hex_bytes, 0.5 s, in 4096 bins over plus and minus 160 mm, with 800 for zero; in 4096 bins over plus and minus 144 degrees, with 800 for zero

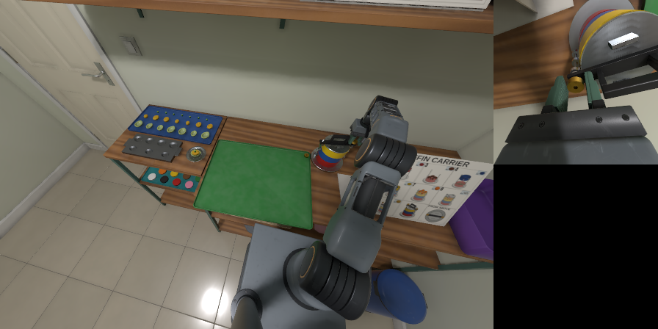R 516 580 537, 0 100 1, -96 0 27, 30. Base. Head 14 55. Camera 744, 0 82 57, 100 0 0

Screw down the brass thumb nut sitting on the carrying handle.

7FC7FC6F78017FF5A5AD0800800800800800
